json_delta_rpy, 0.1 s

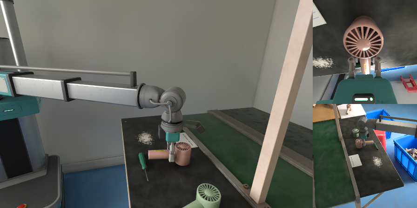R 806 630 790, 0 0 -100, 89 -45 0, 28. Camera 1156 355 1112, -81 50 -31, 52 85 1

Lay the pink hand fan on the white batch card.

{"arm": {"position": {"x": 0.5, "y": 0.3, "z": 4.1}, "grip": 0.33}}
